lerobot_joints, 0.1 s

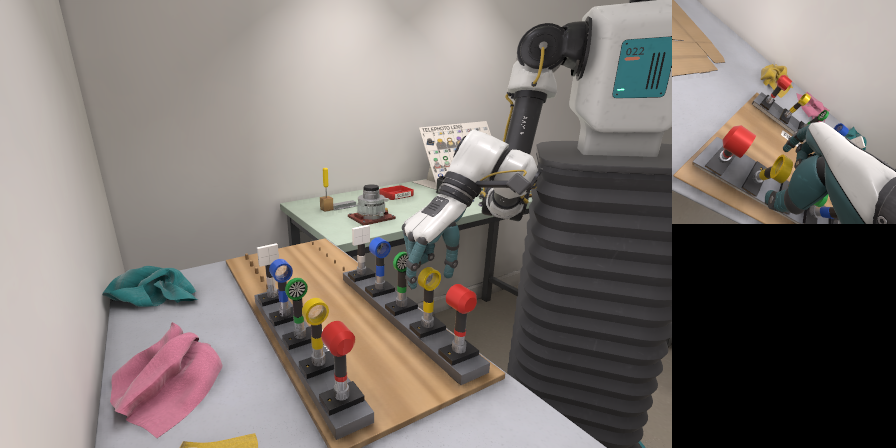R joints 9 7 110 -16 -90 36, 451 -327 143, 0 0 -100, 77 -64 0, 42, tips 15 8 125, 15 85 126, 6 44 66, -10 40 58, -22 41 52. Torso joints 442. Base. Camera 1061 -222 459, -86 -39 -34, -41 91 -4
{"j1.pos": 9.1, "j2.pos": 7.0, "j3.pos": 110.5, "j4.pos": -16.2, "j5.pos": -90.3, "j6.pos": 36.2, "grip.pos": 43, "thumb_x.pos": 14.7, "thumb_y.pos": 7.8, "thumb_z.pos": 124.5, "index_x.pos": 15.0, "index_y.pos": 84.7, "index_z.pos": 125.5, "middle_x.pos": 6.2, "middle_y.pos": 44.0, "middle_z.pos": 66.0, "ring_x.pos": -9.9, "ring_y.pos": 40.1, "ring_z.pos": 58.0, "little_x.pos": -22.4, "little_y.pos": 40.9, "little_z.pos": 51.8, "t1.pos": 441.7, "forward.pos": 0.0, "left.pos": 0.0, "turn_left.pos": 0.0}

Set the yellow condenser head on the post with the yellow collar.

{"j1.pos": 9.1, "j2.pos": 7.0, "j3.pos": 110.5, "j4.pos": -16.2, "j5.pos": -90.2, "j6.pos": 36.2, "grip.pos": 73, "thumb_x.pos": 14.8, "thumb_y.pos": -11.8, "thumb_z.pos": 123.1, "index_x.pos": 15.0, "index_y.pos": 105.5, "index_z.pos": 123.6, "middle_x.pos": 6.2, "middle_y.pos": 43.5, "middle_z.pos": 72.5, "ring_x.pos": -10.3, "ring_y.pos": 40.4, "ring_z.pos": 61.7, "little_x.pos": -21.3, "little_y.pos": 39.8, "little_z.pos": 56.6, "t1.pos": 441.7, "forward.pos": 0.0, "left.pos": 0.0, "turn_left.pos": 0.0}
